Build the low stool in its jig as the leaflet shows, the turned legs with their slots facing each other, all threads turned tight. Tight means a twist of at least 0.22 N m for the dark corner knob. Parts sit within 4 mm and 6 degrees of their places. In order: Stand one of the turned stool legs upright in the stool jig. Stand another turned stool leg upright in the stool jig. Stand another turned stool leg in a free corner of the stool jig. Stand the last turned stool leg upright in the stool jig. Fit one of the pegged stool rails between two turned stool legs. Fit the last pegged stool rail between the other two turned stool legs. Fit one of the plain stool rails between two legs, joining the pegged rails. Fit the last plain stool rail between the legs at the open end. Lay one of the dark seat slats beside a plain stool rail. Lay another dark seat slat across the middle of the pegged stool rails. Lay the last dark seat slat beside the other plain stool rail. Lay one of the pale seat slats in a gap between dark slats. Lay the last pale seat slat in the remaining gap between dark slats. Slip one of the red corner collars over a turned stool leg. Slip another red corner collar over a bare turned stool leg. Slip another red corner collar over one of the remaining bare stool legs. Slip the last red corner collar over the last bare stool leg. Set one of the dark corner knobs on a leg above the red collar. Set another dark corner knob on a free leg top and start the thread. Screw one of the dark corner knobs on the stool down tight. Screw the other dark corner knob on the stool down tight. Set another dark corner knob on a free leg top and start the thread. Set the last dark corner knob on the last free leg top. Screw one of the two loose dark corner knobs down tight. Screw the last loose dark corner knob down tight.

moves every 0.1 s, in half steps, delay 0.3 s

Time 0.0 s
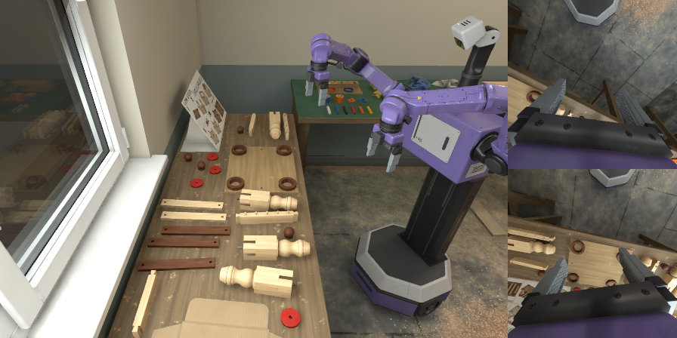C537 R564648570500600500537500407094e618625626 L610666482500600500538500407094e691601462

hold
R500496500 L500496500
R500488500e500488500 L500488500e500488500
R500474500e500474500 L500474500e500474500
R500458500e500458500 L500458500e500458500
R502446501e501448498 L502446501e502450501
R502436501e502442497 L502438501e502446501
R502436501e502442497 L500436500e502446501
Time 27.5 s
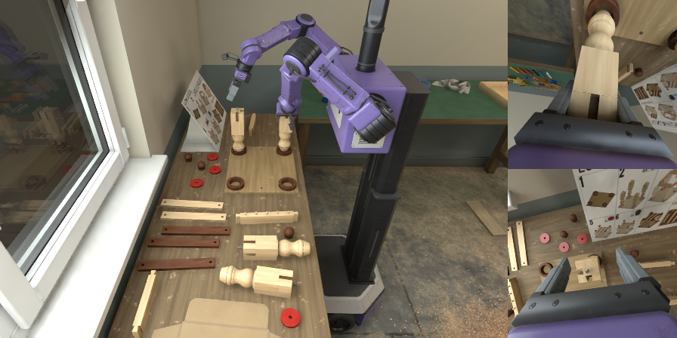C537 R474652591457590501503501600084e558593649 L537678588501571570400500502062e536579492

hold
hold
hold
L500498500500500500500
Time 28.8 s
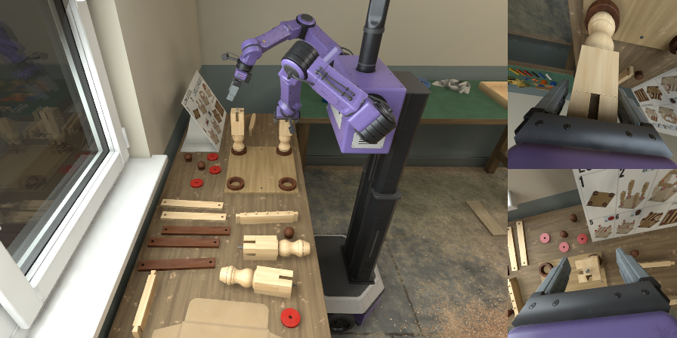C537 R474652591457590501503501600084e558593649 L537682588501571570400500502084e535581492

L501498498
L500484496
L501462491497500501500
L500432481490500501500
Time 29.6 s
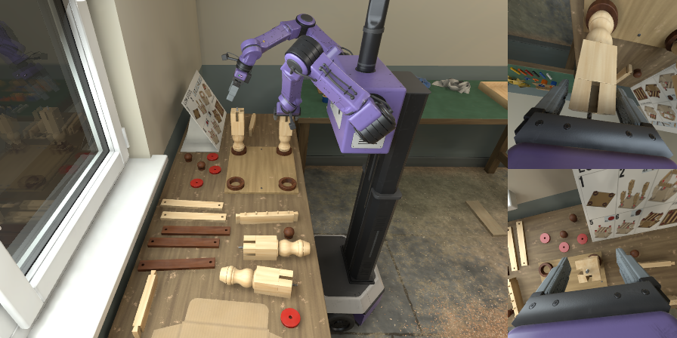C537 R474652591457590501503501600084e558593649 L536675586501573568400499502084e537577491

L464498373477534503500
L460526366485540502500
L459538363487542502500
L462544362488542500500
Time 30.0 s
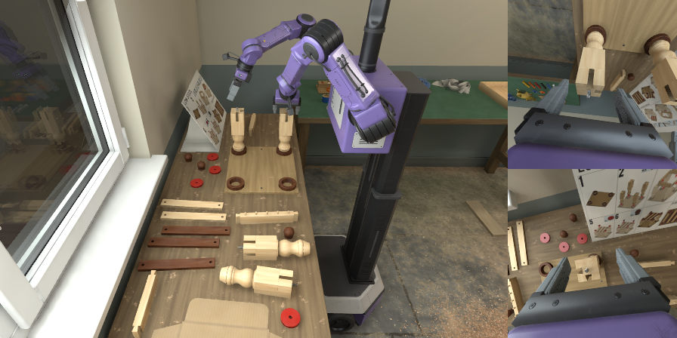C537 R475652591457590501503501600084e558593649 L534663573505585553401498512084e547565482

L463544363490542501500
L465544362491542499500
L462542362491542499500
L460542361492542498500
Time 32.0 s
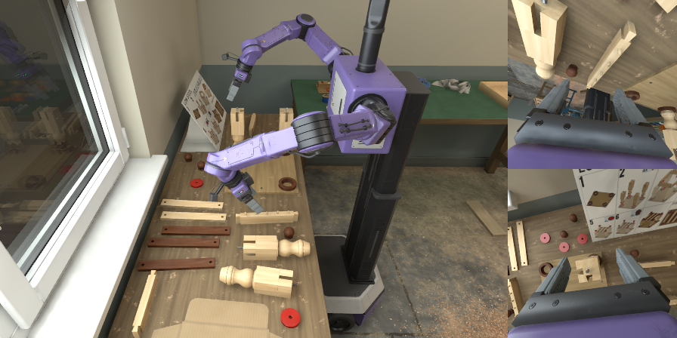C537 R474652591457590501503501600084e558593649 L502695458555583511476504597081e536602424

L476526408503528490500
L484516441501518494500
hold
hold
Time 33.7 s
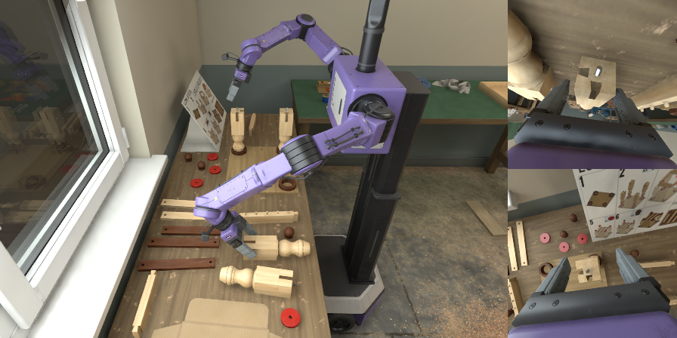C537 R474652591457590501503501600084e558593649 L501716431564577498502500600081e532622427

hold
L501500498500500500461
hold
L500500500
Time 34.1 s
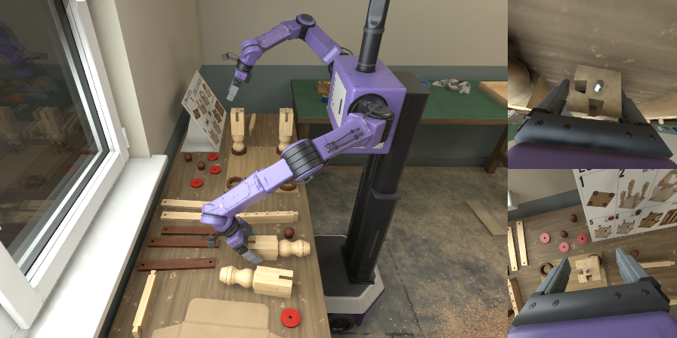C537 R474652591457590501503501600084e558593649 L505722431564577498502500600081e532624426

hold
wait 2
L500478500
L502452501
L503414507496496500500
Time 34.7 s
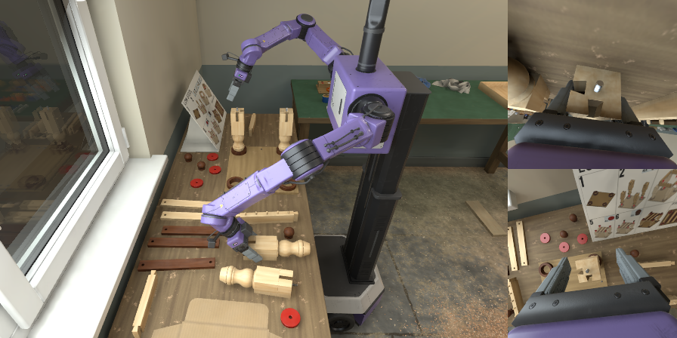C537 R474652591457590501503501600084e558593649 L505723431564577498502500600062e532624426

L507388519490488497500
L517386541479474496500
L525400562467462496500e514422499
L532424575458452496500e503434514
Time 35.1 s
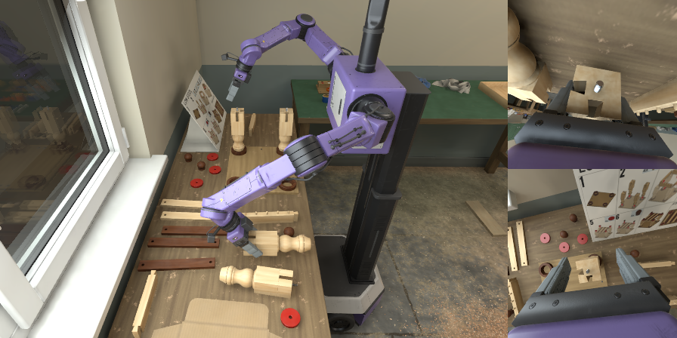C537 R474652591457590501503501600084e558593649 L505714432563577498501502600062e534619424

L535442582454448495500e496440526
L535454585451446496500
L535460585451444496500
L536460583451444496500
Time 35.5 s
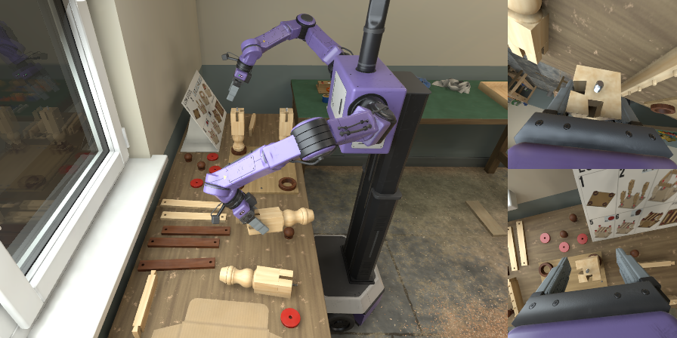C537 R474652591457590501503501600084e558593649 L509699442564576498479520596062e537606423

L536460583451444496500
L536462580449446495500
L536464580449446495500
L535464577449446495500
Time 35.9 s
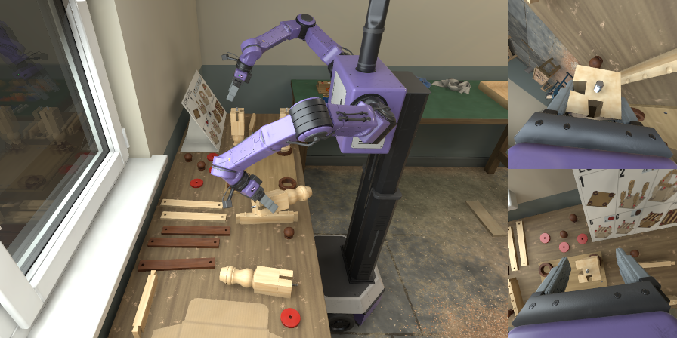C537 R474652591457590501503501600084e558593649 L515692456566575498451545575062e535596429

L533464576451446496500
L534466572450446498500
L535466570450448498500
L533468569448448497500
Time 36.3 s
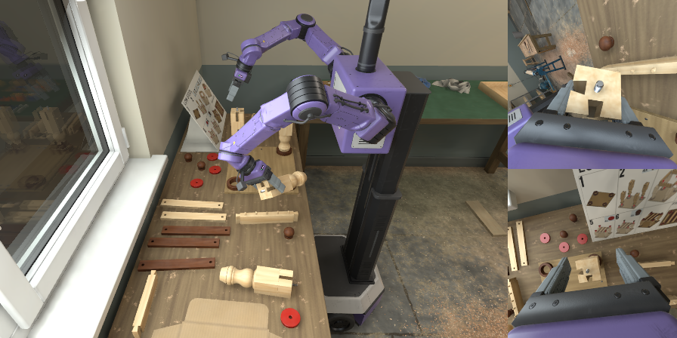C537 R474652591457590501503501600084e558593649 L520686469568573497433564539062e534587440

L531468568449448495500
L531470568449448495500
L530470567448448497500
L530470567448448497500
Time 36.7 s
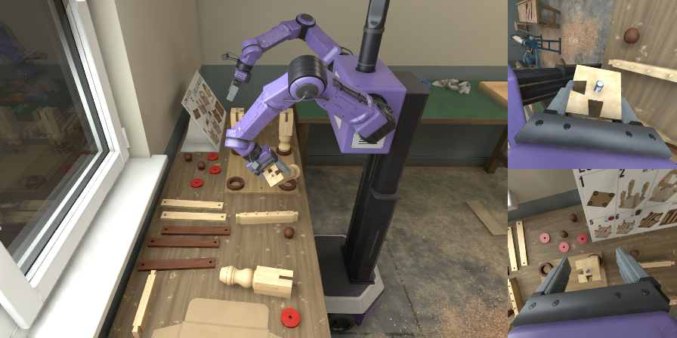C537 R474652591457590501503501600084e558593649 L526681481570572497428570497062e534579452

L528470566448448497500
L526470565448450497500
L524470564448450497500
L524470561447450498500
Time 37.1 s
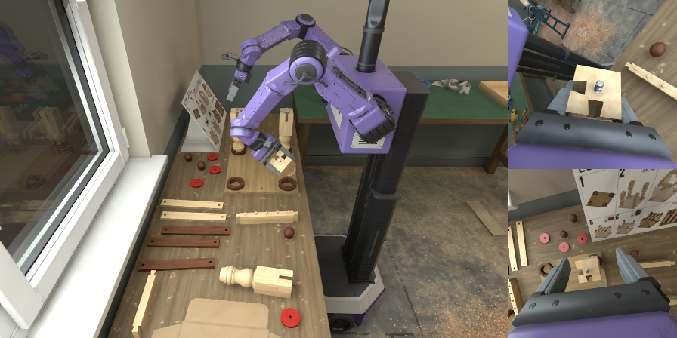C537 R474652591457590501503501600084e558593649 L531676492572569497437563455062e536573465

L524470561447450498500
L522472560447450498500
L522472560448450497500e517494538
L519474561448452497500e510498522
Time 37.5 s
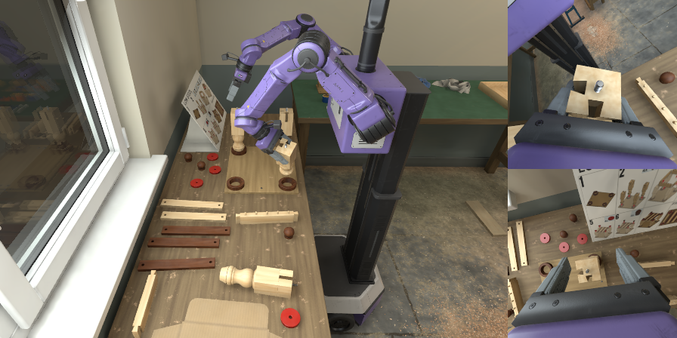C537 R474652591457590501503501600084e558593649 L534671503574568497456544421062e540570477

L519476558451454496500e503502511
L515490544462464498500e497506505
L510500530473474498500e492508502
L506506518485484498500e490508501
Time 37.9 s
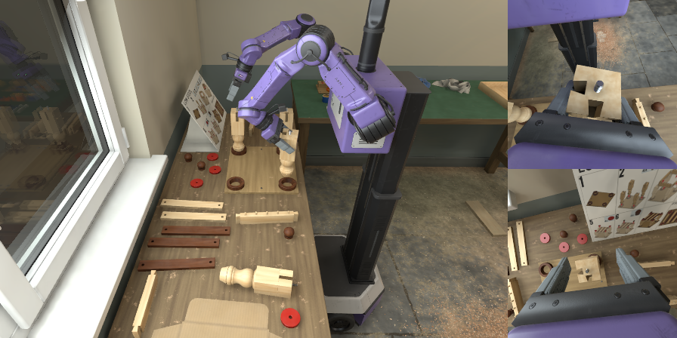C537 R474652591457590501503501600084e558593649 L538667514576565497482516403062e544568485

L504506509e495506501
L502502504497496501500e497502501
L501500503
hold
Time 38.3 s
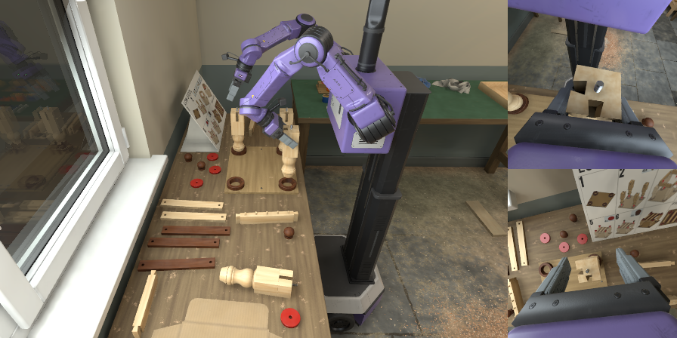C537 R474652591457590501503501600084e558593649 L540667519577564499497501400062e543569486

hold
hold
hold
hold
L501516498e486512492
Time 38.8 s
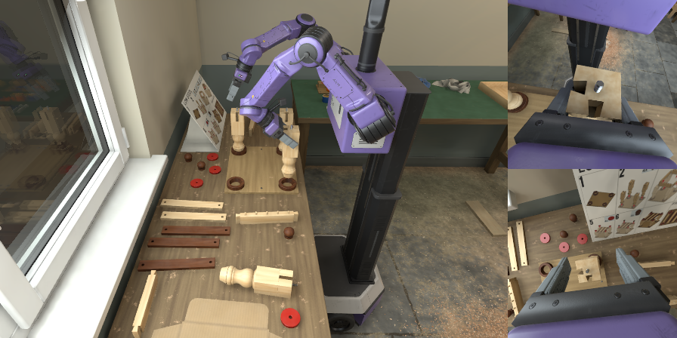C537 R474652591457590501503501600084e558593649 L540667519577564499498500400062e543569486

L503532499e475524487
L503546499e469532493
L500550500e473532502
L500546500e479528508
L500540500e480524509
L502532501e482522503
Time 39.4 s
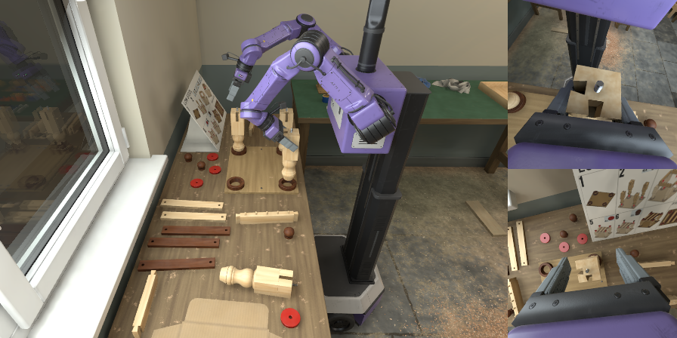C537 R474652591457590501503501600084e558593649 L540672519577564499498500400062e539572485

L501526498e483520497
L501518498e487514494
Le493508496
hold
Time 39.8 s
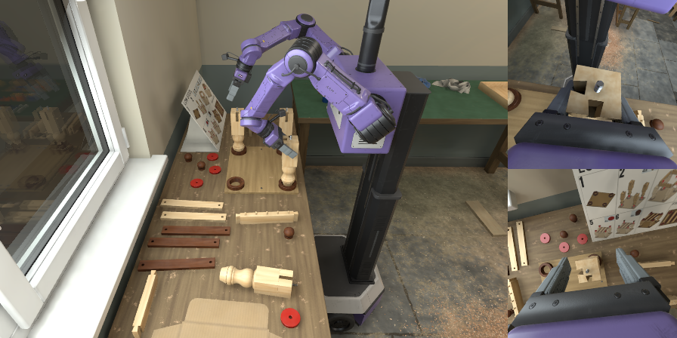C537 R474652591457590501503501600084e558593649 L540679519577564499498500400062e536577486

hold
hold
hold
L498500499
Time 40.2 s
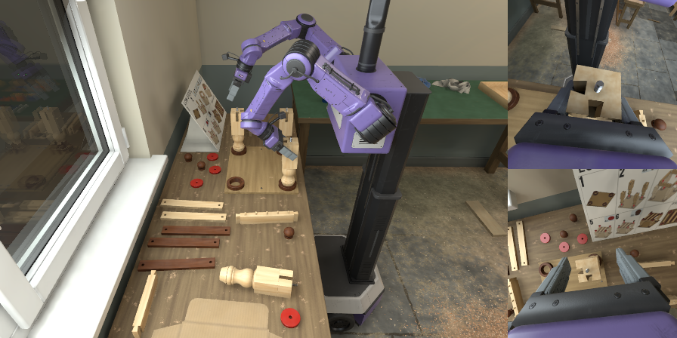C537 R474652591457590501503501600084e558593649 L540681519577564499498500400062e534578485

hold
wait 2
L500498500500500500500
hold
hold
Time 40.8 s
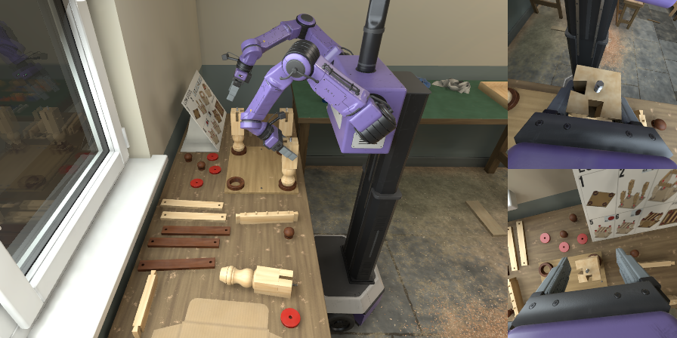C537 R474652591457590501503501600084e558593649 L540681519577564499498501400062e534578485

hold
L500500500500500500522
L500502500
L500504500499500502500
L501504498
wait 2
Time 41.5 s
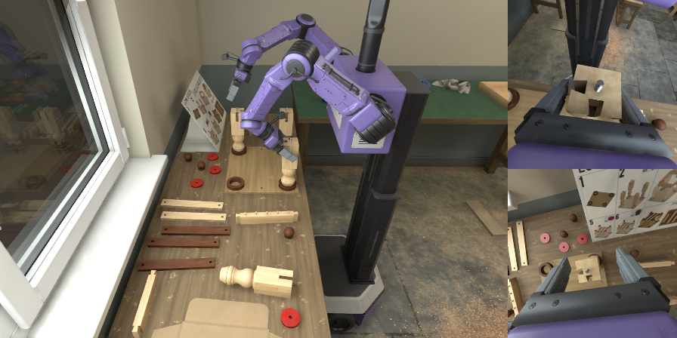C537 R474652591457590501503501600084e558593649 L540681519577564499498500400084e534578485

L500496500
L490478501
L478456501
L461424502
L453400497501500503500
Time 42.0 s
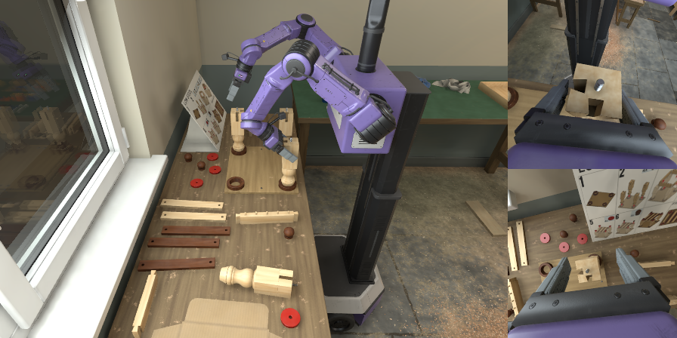C537 R474652591457590501503501600084e558593649 L540681519576565499498500400084e534578486

L458384481502500513500
L470380461502502527500
L491384438506502544500
L504396420508502556500
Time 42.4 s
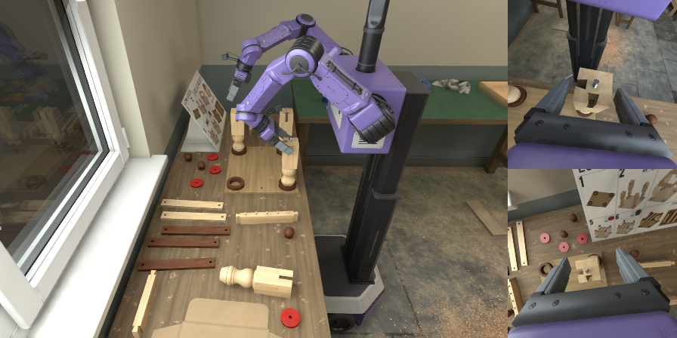C537 R474652591457590501503501600084e558593649 L535671519576565499499500400084e537574483

L500414404508504563500e653418387
L484432392509504566500e626460338
L456454384508506568500e581516285
L431474379507506565497e545568263
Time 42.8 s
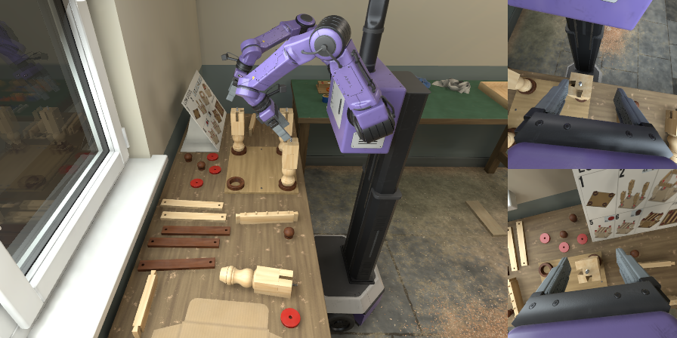C537 R474652591457590501503501600084e558593649 L531651511560580501498503400084e555558472

L411494381507504562500e523604280
L400506383506502560500e517622314
L398516387504502559500e518630347
L399522390504502556500e520642370
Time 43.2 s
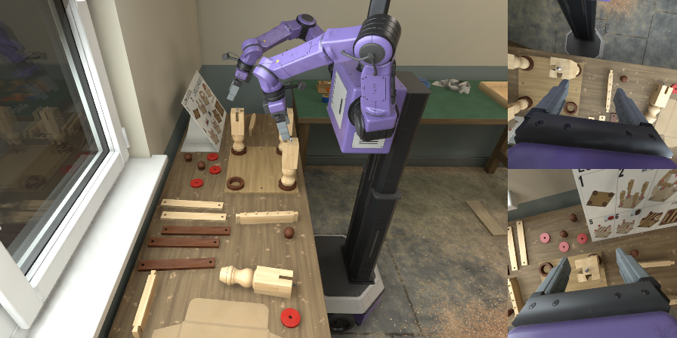C537 R474652591457590500503501600084e558594649 L526642492526597504493506400081e572556441

L407532387503502553500e527666383
L419540383502500550500e533702396
L436550382503500546500e542742415
L454558386502502543500e551766451
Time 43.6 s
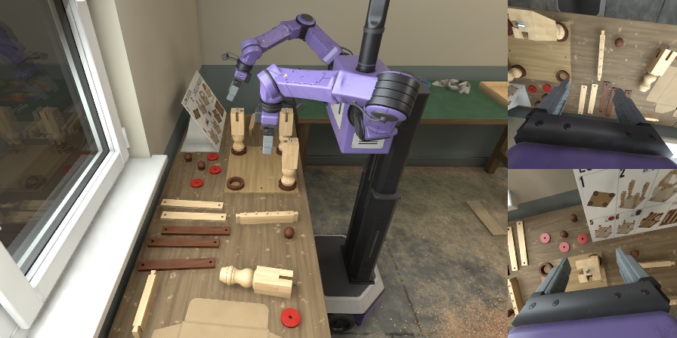C537 R474652591457590501503501600084e558593649 L510643472493599507490507401081e575578412

L476568389502502539500e572762490
L495578389500500535500e599728522
L516586385499498529500e621688547
L533590387497498524500
